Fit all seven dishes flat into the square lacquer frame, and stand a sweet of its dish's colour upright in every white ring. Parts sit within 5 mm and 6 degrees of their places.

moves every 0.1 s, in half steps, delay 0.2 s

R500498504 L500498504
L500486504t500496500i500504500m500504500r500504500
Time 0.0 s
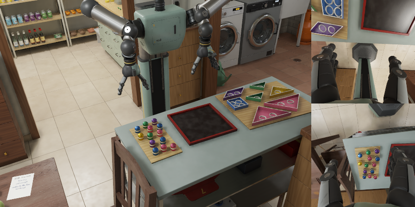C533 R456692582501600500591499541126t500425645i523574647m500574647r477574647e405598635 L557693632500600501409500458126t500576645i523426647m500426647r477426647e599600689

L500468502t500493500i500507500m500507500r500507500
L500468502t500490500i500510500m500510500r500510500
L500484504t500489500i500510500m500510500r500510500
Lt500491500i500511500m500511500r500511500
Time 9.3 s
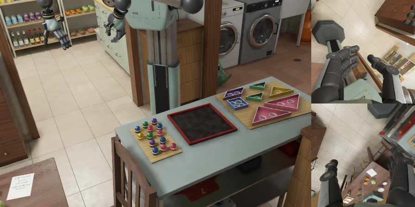C533 R351642628500600499592499460126t500425645i523574647m500574647r477574647e356548701 L432630617461581543422446531020t500520645i523482646m500482646r477482646e533584579

L500458496523490522500e524574499
L505460487523488522500e526574499
L508460479520486520500e527570505
L513462472520484520500e531574511
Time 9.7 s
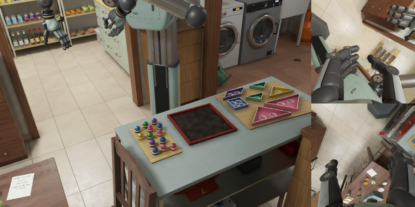C533 R351642628500600499592499460126t500425645i523574647m500574647r477574647e356548701 L430621617446566552430430516020t500520645i523482646m500482646r477482646e538599577

L520464464522480520500e536576514
L527468455522480520500e536574518
L535472450520478518500e539570522
L540474443520476518500e541570528
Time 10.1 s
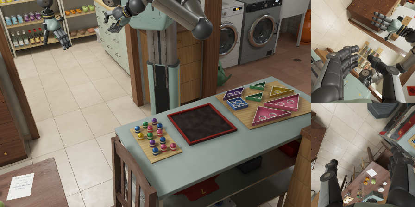C533 R351642628500600499592499460126t500425645i523574647m500574647r477574647e356547701 L433613609430549553441420495020t500520645i523482646m500482646r477482646e545615579

L544478443520476518500e540566532
L548482444518478518500e538566536
L553484450516478520500e532566539
L554482458517482522500e525568542
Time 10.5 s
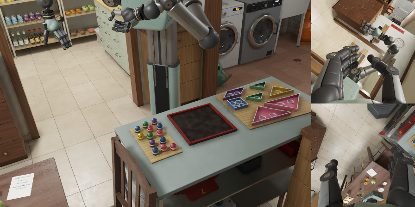C533 R351642628500600499592499460126t500425645i523574647m500574647r477574647e356547701 L441607596416531545455415473020t500520645i523482646m500482646r477482646e554630585

L557480466515484525500e515570545
L557478474513486527500e506572550
L560480477513488531500e498572555
L568482478512486533500e495576563
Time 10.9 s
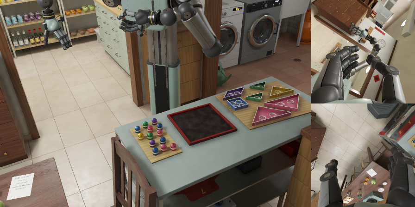C533 R351642628500600499592499460126t500425645i523574647m500574647r477574647e356548701 L453603587407511535474413458020t500520645i523482646m500482646r477482646e560645595

L576490477510484533500e492574569
L584500477509482531500e492570577
L594510476511478529500e495566583
L602522477511474527500e496562591
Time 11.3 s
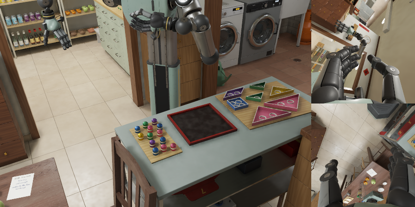C533 R351642628500600499592499460126t500425645i523574647m500574647r477574647e356548701 L468600581404485523501414449020t500520645i523482646m500482646r477482646e560662609

L610532478511470523500e497556599
L615542483510466519500e499546603
L624552492510462515500e502540612
L625556502509462511500e502530612
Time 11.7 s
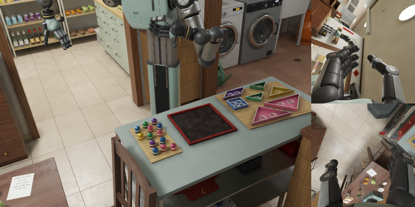C533 R351642628500600499592499460126t500425645i523574647m500574647r477574647e356547701 L491605575406466500528421446020t500520645i523482646m500482646r477482646e560675629

L626560512511460507500e503520614
L631564524512458503500e503512620
L636566533514456496500e501502621
L639564537515454494500e500494613
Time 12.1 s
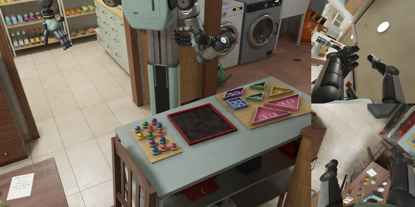C533 R351642628500600499592499460126t500425645i523574647m500574647r477574647e356548700 L519618575413462469549428451020t500520645i523482646m500482646r477482646e560682655

L652566531523448491500e498488605
L675572521532440494500e495484585
L712584511543430503500e493486563
L753600510550420515500e492492537
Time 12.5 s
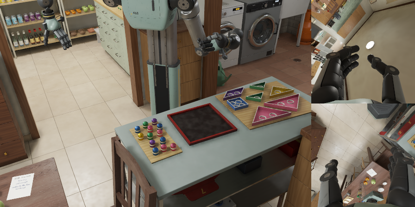C533 R351642628500600499592499460126t500425645i523574647m500574647r477574647e356548700 L552633581429474434561431462020t500520645i523482646m500482646r477482646e561681681

L760606521549416525500e491500511
L743608535544420529500e491504493
L719608550540424532500e496506482
L696606561534428534500e499508476
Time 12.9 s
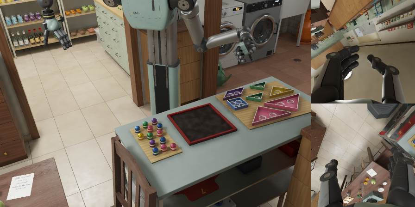C533 R351642628500600499592499460126t500425645i523574647m500574647r477574647e356548700 L607655584482499402585450485020t500520645i523482646m500482646r477482646e560679690

L679604569530432537500e505508471
L657596571528438535500e513504468
L643592573526438537500e518502466
L622584567522442538500e520500466
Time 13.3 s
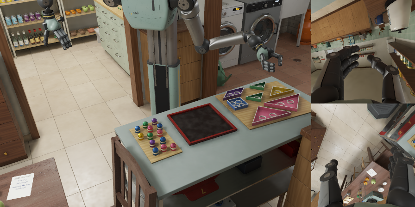C533 R351642628500600499592499460126t500425645i523574647m500574647r477574647e357548700 L650678599529524407593472522020t500520645i523482646m500482646r477482646e561680687

L606578563518444538500e526498465
L591570558515446541500e530494462
L576564552513448541500e532492462
L563558545512450539500e534490462
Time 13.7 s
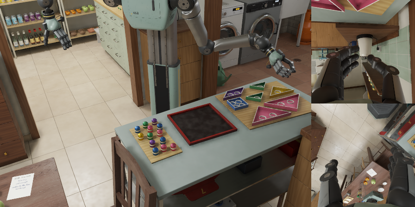C533 R351642627500600499592499460126t500425645i523574647m500574647r477574647e357548700 L677696615554549431582491557020t500520645i523482646m500482646r477482646e566679680

L551552541510452539500e534488462
L538546536508454539500e536486464
L527542529506456540500e534484466
L517536526506458538500e532484466
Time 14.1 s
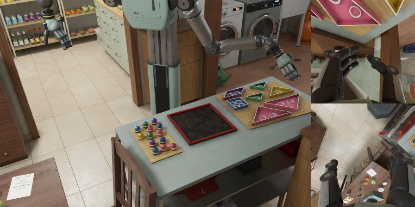C533 R351642627500600499592499460126t500425645i523574647m500574647r477574647e356548700 L690708626557570456556506582020t500520645i523482646m500482646r477482646e574677673

L509528523506460536500e531482470
L500524522506462534500e529482473
L494520519508466531500
L490516515506468532500
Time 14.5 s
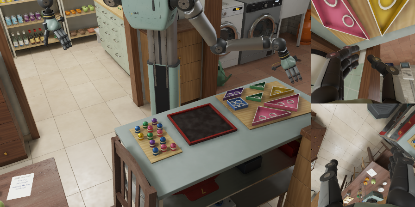C533 R351642627500600499592500460126t500425645i523574647m500574647r477574647e357548700 L694716633546585476525513596020t500520645i523482646m500482646r477482646e581673667

L485510514505470530500
L483508512505472526500
L483504508505474524500
L481502506505478524500
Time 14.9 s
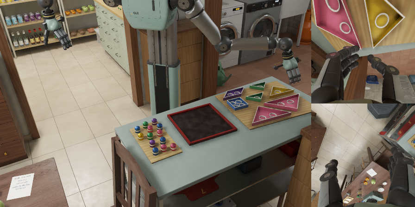C533 R351642627500600499592500460126t500425645i523574647m500574647r477574647e357548700 L691720636529595489498512599020t500520645i523482646m500482646r477482646e587669662

L480500504504480522500
L480498504504482520500
L482496504504484518500
L484496502504486516500
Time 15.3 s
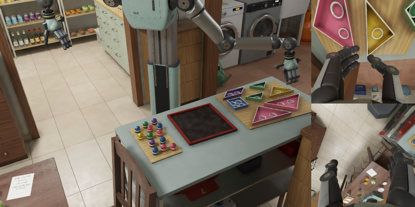C533 R351642627500600499592500460126t500425645i523574647m500574647r477574647e357548700 L687721637514599496480507598020t500520645i523482646m500482646r477482646e591665658

L486496502503488512500
L486496502503492510500
L490496501501494508500
L494496501501496506500
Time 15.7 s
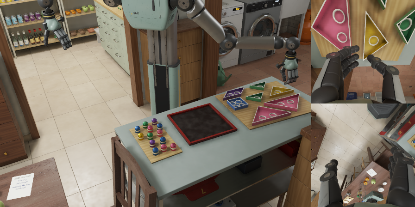C533 R351642627500600499592500460126t500425645i523574647m500574647r477574647e357548700 L683721637504600499470502595020t500520645i523482646m500482646r477482646e593663656

L494496503500496504500
hold
hold
hold
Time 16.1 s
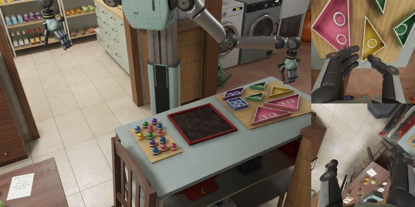C533 R351642627500600499592500460126t500425645i523574647m500574647r477574647e357548700 L682720637500600500466500594020t500520645i523482646m500482646r477482646e594662655

hold
hold
L496498500
hold
L496498502
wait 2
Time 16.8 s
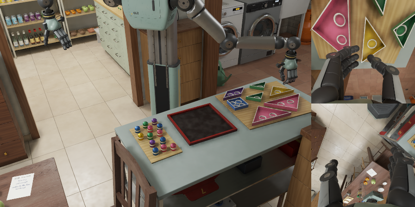C533 R351642627500600499592500460126t500425645i523574647m500574647r477574647e357548700 L681720637500600500466500594020t500520645i523482646m500482646r477482646e594662655

L496526500
L494552497
L492560497502500500500
L494552497
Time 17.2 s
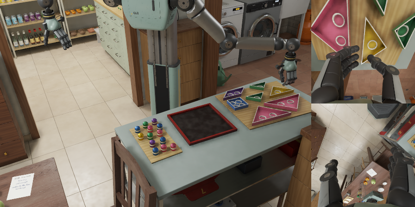C533 R351642627500600499592500460126t500425645i523574647m500574647r477574647e357548700 L680724637500600500467500594020t500520645i523482646m500482646r477482646e593663655

L494532501
hold
hold
hold
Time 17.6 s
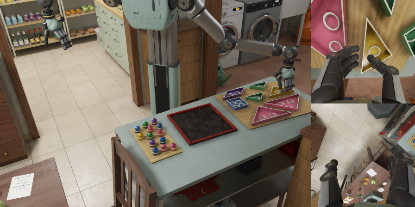C533 R352642627500600499592500460126t500425645i523574647m500574647r477574647e357548700 L679734636500600501467499594020t500520645i523482646m500482646r477482646e593663656

L500516502500502498500t500499500i500501500m500501500r500501500
L502532502t500495500i500504500m500504500r500504500
L500530502498500498500
L500522502t500495500i500504500m500504500r500504500
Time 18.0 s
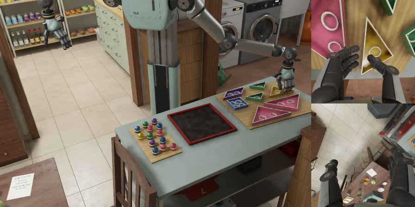C533 R351642627500600499592500460126t500425645i523574647m500574647r477574647e357548700 L679736636501600501467499595019t500519645i523482646m500482646r477482646e593663657

L498512502t500495500i500504500m500504500r500504500
Lt500495500i500504500m500504500r500504500
Lt500495500i500504500m500504500r500504500
Lt500495500i500505500m500505500r500505500
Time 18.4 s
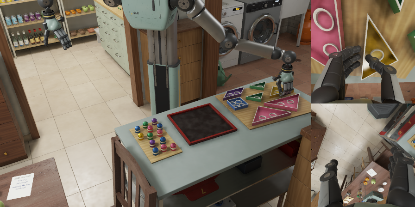C533 R351642627500600499592500460126t500425645i523574647m500574647r477574647e357548700 L680741636502600500467500594009t500514645i523487646m500487646r477487646e594662657

Lt500495500i500505500m500505500r500505500
Lt500501500i500505500m500505500r500505500
Lt500499500i500501500m500501500r500501500
Lt500487494i500505497m500505497r500505497
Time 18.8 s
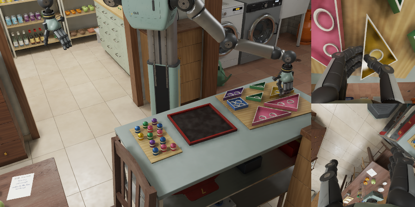C533 R351642627500600499592500460126t500425645i523574647m500574647r477574647e357548700 L680740636502600500467500594000t500510645i523492647m500492647r477492647e594662657

Lt500476487i500510495m500510495r500510495
Lt500470480i500514492m500514492r500514492
Lt500472482r500515493
Lt500472482i500515493m500515493
L500490502
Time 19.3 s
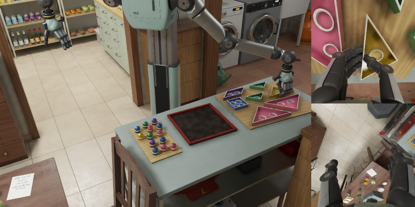C533 R351642627500600499592500460126t500425645i523574647m500574647r477574647e357548700 L680741636502600500467500594000t500508644i523493646m500493646r477493646e594662657

L500480502
L498470502
L498464502
L498464502
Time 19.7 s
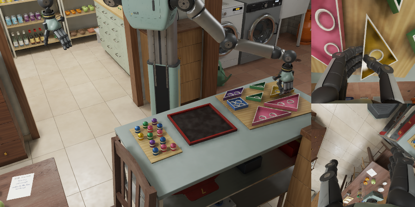C533 R351642627500600499592500460126t500425645i523574647m500574647r477574647e357548700 L680739636502600500467500594000t500507644i523493646m500493646r477493646e594663657

L498470502
L500482504
hold
L500496502
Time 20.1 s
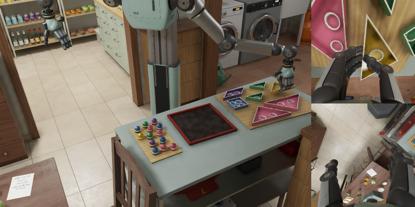C533 R351642627500600499592500460126t500425645i523574647m500574647r477574647e357548700 L680732636502600500467501594000t500507644i523493646m500493646r477493646e592664657

hold
hold
hold
L477486492500496500500
L452478483500492500500
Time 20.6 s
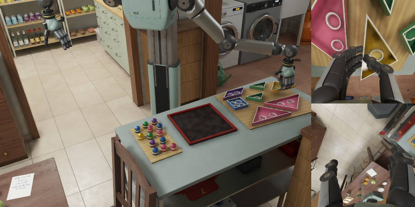C533 R352642627500600499592500460126t500425645i523574647m500574647r477574647e357548700 L680732636502600500467500594000t500507644i523493646m500493646r477493646e592664656

L418482471500488500500
L393488460500484500500
L380494455502482502500
L381496457502482502500
